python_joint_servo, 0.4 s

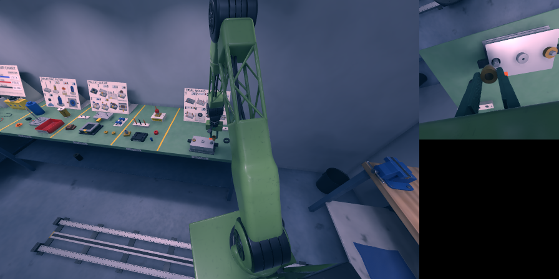R joints 2 41 124 -1 15 21, 706 -22 136, -1 0 -100, 38 93 -1, 31. Torso joints 816. Base. Camera 19 177 858, 67 -16 -72, -23 -97 0
arm.servo_j([0.033, 0.707, 2.172, -0.011, 0.269, 0.363])
arm.gripper.move(0.031)
torso.move(0.816)
base.move(0.000, 0.000, 0.000)

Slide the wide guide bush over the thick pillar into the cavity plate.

arm.servo_j([0.011, 0.745, 2.151, 0.004, 0.249, 0.370])
arm.gripper.move(0.000)
